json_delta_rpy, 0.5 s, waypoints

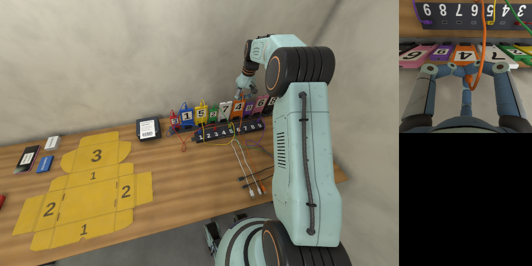R 595 -174 952, 0 1 -100, 50 87 0, 2, tips 0 -7 129, 9 0 129, -7 8 129. Base. Camera 43 193 1509, 56 -14 -82, -24 -97 0

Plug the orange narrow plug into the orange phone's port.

{"arm": {"position": {"x": 0.1, "y": -0.2, "z": -16.6}, "grip": 0.00, "thumb": {"thumb_x": 0.0, "thumb_y": 8.5, "thumb_z": -5.4}, "index": {"index_x": -18.0, "index_y": -1.0, "index_z": -11.8}, "middle": {"middle_x": 13.5, "middle_y": -14.0, "middle_z": -12.4}}, "base": {"forward": 0.0, "left": 0.2, "turn_left": 0.0}}
